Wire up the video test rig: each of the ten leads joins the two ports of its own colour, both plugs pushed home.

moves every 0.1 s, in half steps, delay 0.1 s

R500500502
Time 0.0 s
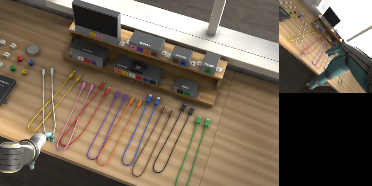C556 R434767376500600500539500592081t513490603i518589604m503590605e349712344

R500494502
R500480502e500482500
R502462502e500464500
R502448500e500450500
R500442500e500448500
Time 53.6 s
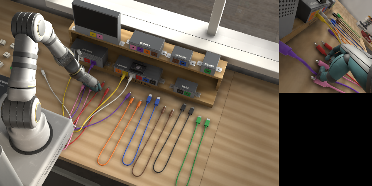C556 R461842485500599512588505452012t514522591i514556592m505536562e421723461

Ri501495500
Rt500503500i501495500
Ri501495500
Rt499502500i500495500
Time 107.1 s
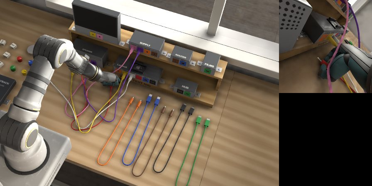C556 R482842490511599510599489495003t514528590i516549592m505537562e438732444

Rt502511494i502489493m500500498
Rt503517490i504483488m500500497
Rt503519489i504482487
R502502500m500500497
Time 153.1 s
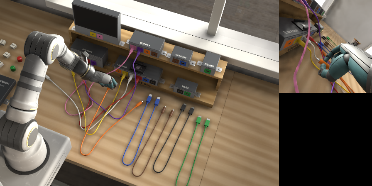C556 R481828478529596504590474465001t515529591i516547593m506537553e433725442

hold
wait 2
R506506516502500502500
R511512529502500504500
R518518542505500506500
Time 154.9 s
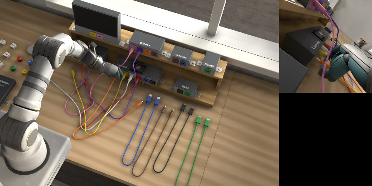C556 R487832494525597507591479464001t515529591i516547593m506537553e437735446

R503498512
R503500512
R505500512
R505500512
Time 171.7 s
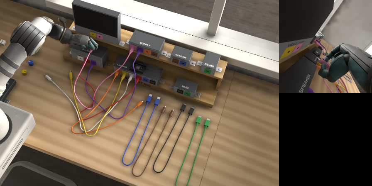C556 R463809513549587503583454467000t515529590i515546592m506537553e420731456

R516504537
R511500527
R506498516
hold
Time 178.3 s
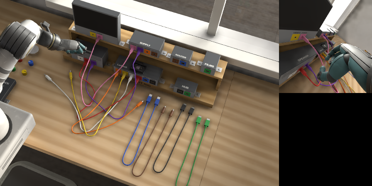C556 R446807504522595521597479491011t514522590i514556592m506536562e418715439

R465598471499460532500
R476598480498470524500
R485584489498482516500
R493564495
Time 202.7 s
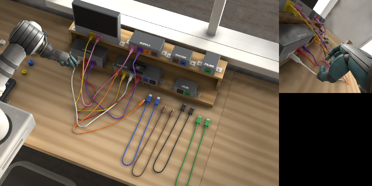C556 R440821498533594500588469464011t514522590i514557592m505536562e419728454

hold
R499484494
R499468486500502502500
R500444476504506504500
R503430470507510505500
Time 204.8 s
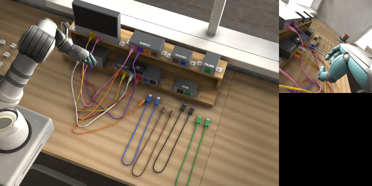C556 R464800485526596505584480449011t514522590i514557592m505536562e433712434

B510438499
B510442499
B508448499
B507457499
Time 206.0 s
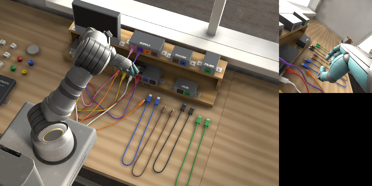C556 R500800476526596505584480449011t514522590i514557592m505536562e473712424

R494536497505504508500
R501558486505506514500
R515572472504510518500
R538576456502512520500e543530488
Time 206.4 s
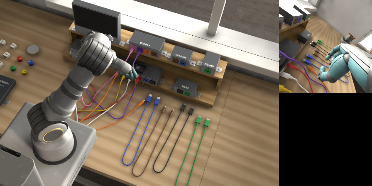C556 R500809474520598507583487445011t514522590i514557592m505536562e476715425

R553576444500514516500e546532481
R553578448499512512500e545538487
R542582460499510508500e538544500
R526572477e531544509
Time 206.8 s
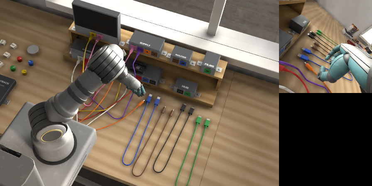C556 R508822466512599505579494440011t514522590i514557592m505536562e482720423

R513556489
R504532496
R500514498500500500500
R500502500
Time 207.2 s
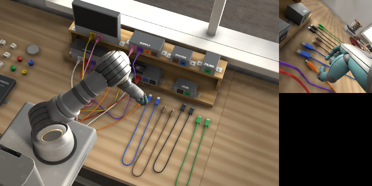C556 R510831463511599505579494438011t514522590i514557592m505536562e487727425

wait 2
R505508508498506496500
R509516513493510493500
R514528519489514489500
R514532519489512487500
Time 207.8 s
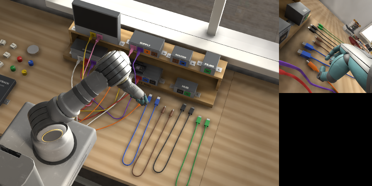C556 R511833465514599502576491436011t514522590i514557592m505536562e487731429

R509536513493508491500
R505534506
R502530500
R500524500
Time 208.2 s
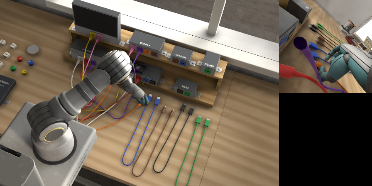C556 R513839467519598497572484432011t514522590i514557592m505536562e488738434

R500514500500500500500
hold
hold
R500500500t501502500i501497500
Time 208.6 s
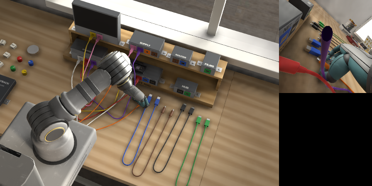C556 R513842466519598497572484432011t514522590i514557592m505536562e488739435

Rt501505500i501495500
Ri501495500
Ri500495500
Ri500495500
Ri500495500
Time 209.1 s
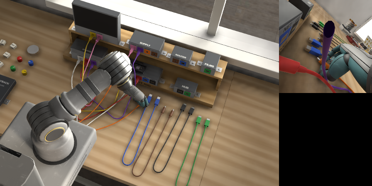C556 R513842467519598497572484432004t515527590i515551592m505536562e488739435

Rt500502500i501495500
Rt500501499i501496498
Rt501510495i502489493m500500498
Rt502517490i504483488m500500497
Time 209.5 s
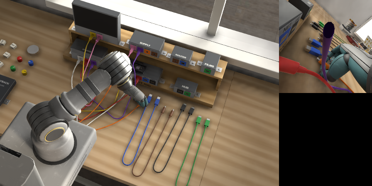C556 R513842466519598497572484432002t515527591i516548592m505536562e488739435

Rt502519489i503482487
R500502500m500500497
R500504500t502519489i503482487m500500497
hold
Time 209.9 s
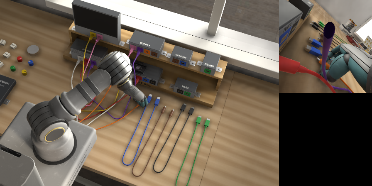C556 R513842467519598497572484432000t515528590i516546592m505536558e488739435

Rm500500497
hold
hold
R502484500i504481486m500500498
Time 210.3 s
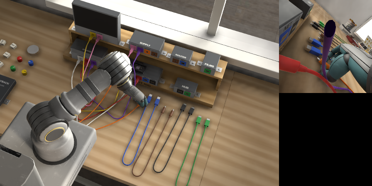C556 R513842467519598497572484432000t515529590i516546592m505536555e488739435

R502462500500498502500e500474482
R500436504504494504500e497450466
R499422508509488507500t503520488m500501499
R499426514515480513500
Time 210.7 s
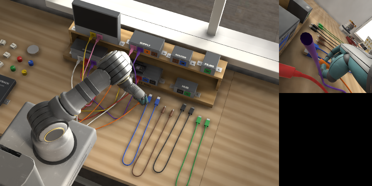C556 R513837467518598498573486433000t515529590i516546592m505536554e488735432

R498438520518474516500
R497446526516470519500
R493446535514468521500
R495438547515474525500e493466454
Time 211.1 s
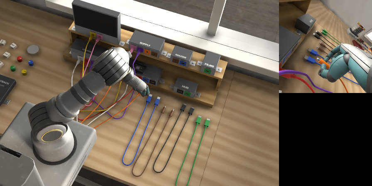C556 R512825470508599510583499444001t515529590i516546592m505537553e485723423

R496430557515480529500e498478460
R496428557513484531500e502486464
R495434551513484531500
R496454543511484525500
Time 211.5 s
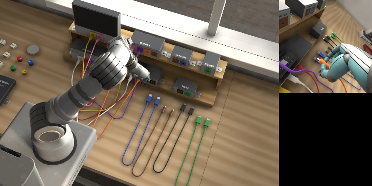C556 R510811481487597519589520458001t515529590i516546592m505537553e484718415

R497474534508488517500
R500490522505492510500
hold
hold
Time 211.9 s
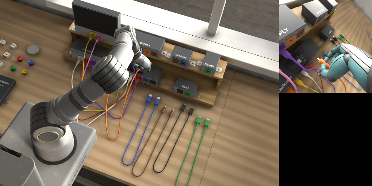C556 R510806487476595522589531466001t515529590i516546592m505537553e486719413

hold
R505506514500502498500
R511514529500502496500
R517520545501502492500
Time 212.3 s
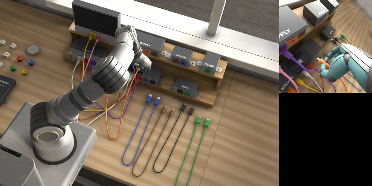C556 R510807488476595522589530465001t515529590i516546592m505537553e486721416

R519522550503502492500
R519516552503502492500
R519510550e508536539
R516504543
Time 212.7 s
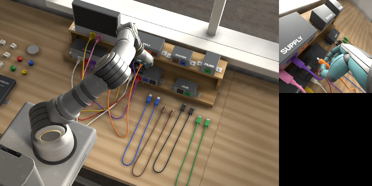C556 R513810496480595524590527465001t515529590i516546592m505537553e487725422

R513502531
R508500517
hold
hold
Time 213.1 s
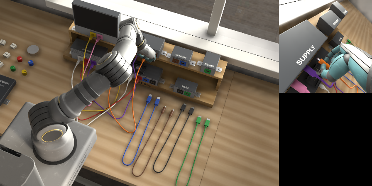C556 R516811502481595524590526465001t515529590i516546592m505537553e488729426

R500498500
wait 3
R500498504
R503496510
R503498514
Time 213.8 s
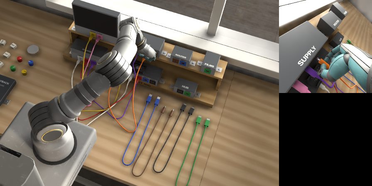C556 R516810503482595524590526465001t515529590i516546592m505537553e488729427

R503498514
R503500512
R503500512
hold
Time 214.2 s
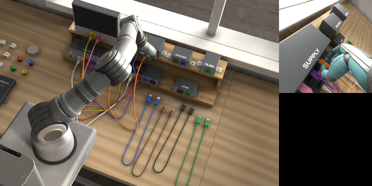C556 R516810505482595524590526465001t515529590i516546592m505537553e487731428

R503498506
hold
hold
R499498510t504522485i505478482
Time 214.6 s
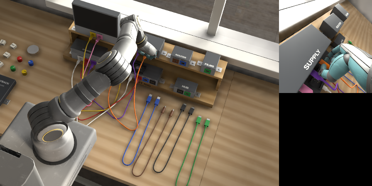C556 R517810505482595524590526465000t514529590i516546592m505537553e487731429

R498498516t504525482i506476479
R498498522
R497498526t505525482i506476478
R497498530
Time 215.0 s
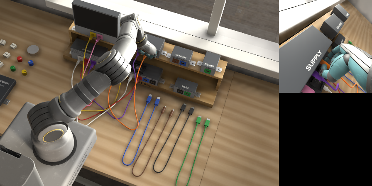C556 R517810506482595524590526464000t512530590i515547593m505537553e487732430

R495498531500498500500
hold
hold
R494498523
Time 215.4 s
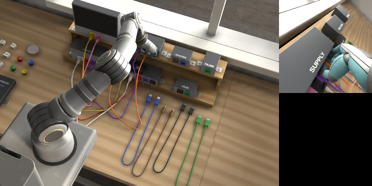C556 R517810508482595524589526463000t511531590i515548593m505537553e487733432

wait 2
R495498515t509525479i508473474
R497498508500498500500t509527477i508471472
R500500502t509527476i508471471
R502500498500500500500t507522483i506475480
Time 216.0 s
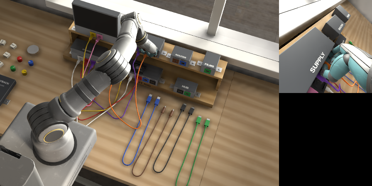C556 R517810508482595524589526464000t510531590i515548593m505537553e487733432

R502500498t502508496i502490495
R500500500t499500500i500501500
Rt499499500
Rt499498500i499502500
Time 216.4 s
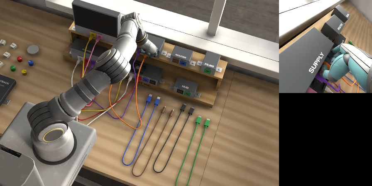C556 R517810508482595524589526463001t510530591i515549593m505537553e487732431

Rt500498500i499502500
Rt501495499i499506499m500500501
Rt503491499i499508498m500499505
Rt503494500i499506498m500498506
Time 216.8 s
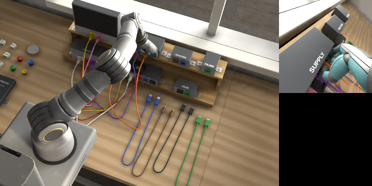C556 R517810508482595524589526464009t511525590i514555592m505537554e487732431

Rt503497501i500502500m500499506
R500498498t502501501i500499500m500500505
R497488490i500499500
R492474479m500501502e502478476
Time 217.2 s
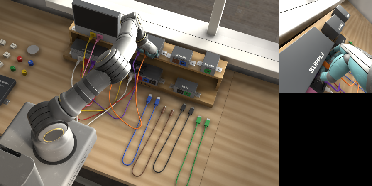C556 R517810508482595524589526464012t514522591i514557592m505536561e487732431

R486462463e500466462
R483458451
R480460442
R478462440
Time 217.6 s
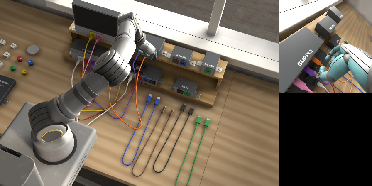C556 R515804501482595524590526464011t514523591i514557592m505537562e487727425

R479470448
R484478459
R492488479
R497494490
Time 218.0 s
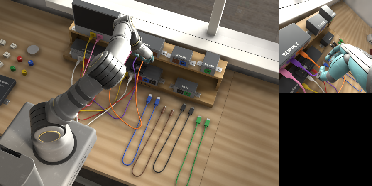C556 R511799492482595524589526464011t514523591i514557592m505537562e483718417

hold
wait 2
Rt500499501i500501502m500500501
Rt500494507i500508509m499501510
Rt500483513i501520513m499510528
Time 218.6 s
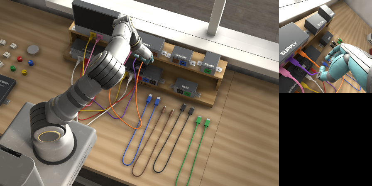C556 R511798491482595524589526463014t514521592i514559595m505536564e483717416

Rt501474512i504527510m499535540
Rt499474506i505521504m501547532
Ri503511501m501539517
Rt498491499i503506499m501526503
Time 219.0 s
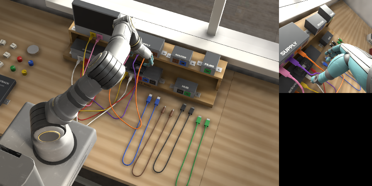C556 R511798491482595524589526463076t514493604i518587605m505578606e483717416

Rt499496499
hold
R504500496498500498500t500508501i501495501m500496499
R515502484496500496500t500514501i500490501m500489500
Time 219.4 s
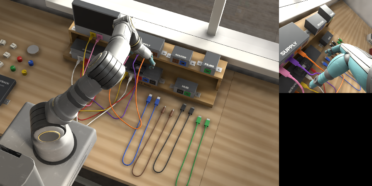C556 R511798491482596524589526463081t513491604i520587605m505588606e483717416

R525506467493500491500t500515501i500488501m500489500e503496486
R539512448490500485500t500512500i500493499m500488500
R546522433488500481500t500512500i500493499m500488500
R545538423488498479500t500513500i500491499m500488500
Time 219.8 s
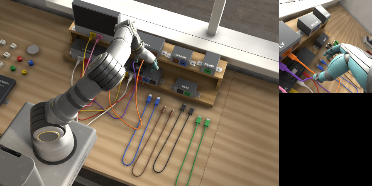C556 R517801483490598518591517462053t513508605i520575606m505573605e483716413

R532556422488498479500t500514500i500489500m500488500
R517574428488498481500i500488500m500488500e508508497
R504588443490498485500t500503500i500489500m500494500e521522508
R498594462493498491500t500502500i500495500m500495500
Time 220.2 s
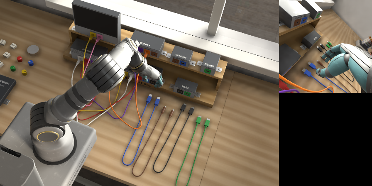C556 R522811471500599512593504463029t513520605i520563606m505561606e482715412

R498588478t500501499m500498499
R499572490t501513497i499495499m500492498
R500550496500500498500t500501500i500499500m500499500
Rt501509498i500494499m500495499
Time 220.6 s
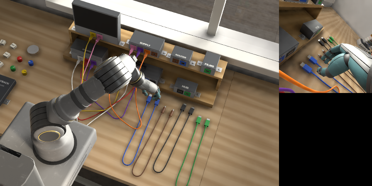C556 R521827467503599510593500463016t513527603i519556605m505555604e488723416

R500508500t499495501i501501500m500503501
hold
hold
R497514508500498500500m500501500
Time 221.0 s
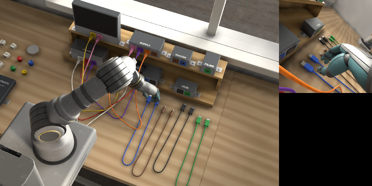C556 R521828467504599510593500463020t513524604i520557605m505557605e488724417

R496530517500496500500
R496544517
R497548512500496500500e518538516
R499542506
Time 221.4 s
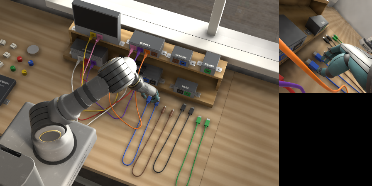C556 R521833469504599510594500465022t513522604i520557605m505557605e490727419

R498532502
R500518500
hold
hold
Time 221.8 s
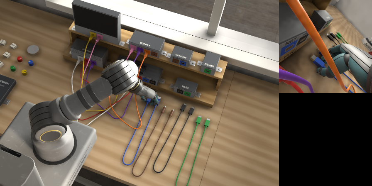C556 R521839469504599510594500466022t513522604i520557605m505557605e492732421

hold
Rt500505500i500496500m500496500
hold
Ri500496500
Rt500504500i500496500m500496500
Rt500504500i500496500m500496500
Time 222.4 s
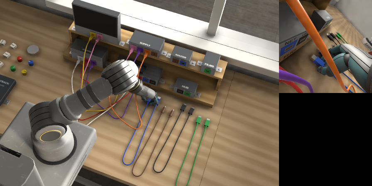C556 R521839469504599510594500466015t513526604i520554605m505553605e492732421

Rt500502500i500499500
Rt500499500i499501500m500496501
Rm500496501
Rt500499500m500495500
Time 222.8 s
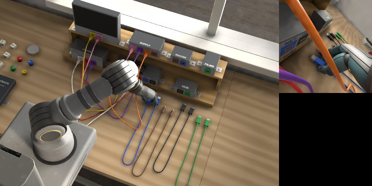C556 R521839469504599510594500466012t512527605i520553605m505550605e492732421

Rm500494500
Rt500503500i500499500m500499500
Rt501511497i500495499m500497498
Rt502520493i499492497m500494496
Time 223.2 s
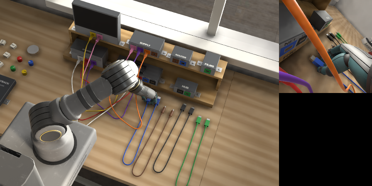C556 R521839469504599510594500466012t513525605i520553605m505546606e492732421

Rt502523491i499490497m499490495
Ri499490496
Rm499489495
R500502500
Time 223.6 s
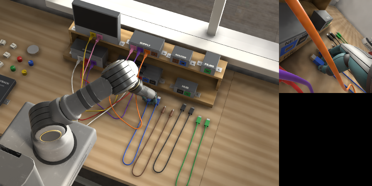C556 R521839469504599510594500466007t513529604i520551605m505547605e492732421

Ri498491497
hold
hold
R498480500
